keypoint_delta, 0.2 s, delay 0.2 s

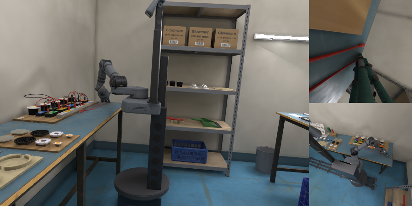R -443 344 2128, 7 50 86, -84 -43 32, 14. Base. Camera 1124, 1 16 99, 100 -6 0

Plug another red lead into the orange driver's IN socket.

R510497499507495500530506495 B500500500
